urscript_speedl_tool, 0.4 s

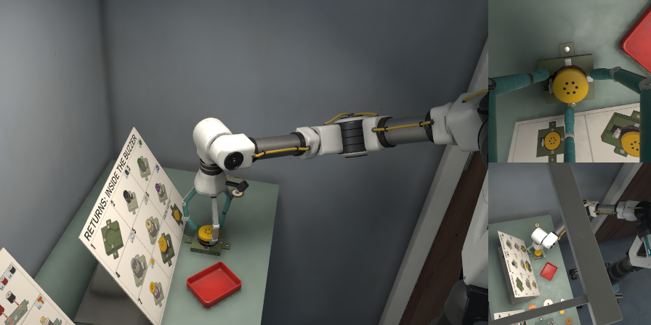R -19 902 967, 1 100 0, -70 1 -71, 68, tips 0 -40 199, 35 20 199, -35 20 199. Base. Camera 1749, 5 57 82, 100 -8 0

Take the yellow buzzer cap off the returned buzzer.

speedl(in_tool([0.000, 0.000, 0.000, 0.00, 0.00, 0.00]), a=5)
rq_move(158)
set_thumb([0.000, 0.006, 0.000])
set_index([-0.006, -0.002, 0.000])
set_middle([0.005, -0.003, 0.000])
set_base([0.000, 0.000, 0.000])
